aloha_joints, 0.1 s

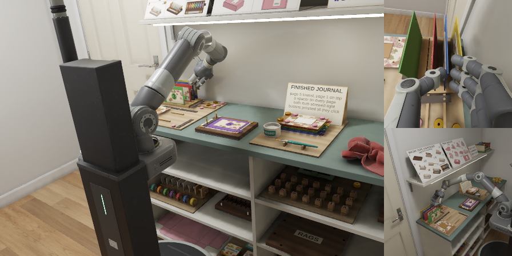R joints 10 49 31 69 12 63 -22, 764 287 953, 12 74 -66, 99 -8 9, 6, tips 0 -15 175, 30 14 178, 0 15 178, -30 14 178. Torso joints 632. Base. Camera -721 -910 1435, 71 60 -37, 61 -79 -11
[0.180, 0.847, 0.537, 1.212, 0.214, 1.097, -0.385, 0.04, 0.000, -0.015, 0.175, 0.030, 0.014, 0.178, 0.000, 0.015, 0.178, -0.030, 0.014, 0.178, 0.632, 0.000, 0.000, 0.000]

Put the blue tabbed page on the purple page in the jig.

[0.180, 0.845, 0.538, 1.217, 0.217, 1.092, -0.383, 0.04, 0.000, -0.015, 0.176, 0.030, 0.012, 0.178, 0.000, 0.012, 0.178, -0.030, 0.012, 0.178, 0.632, 0.000, 0.000, 0.000]
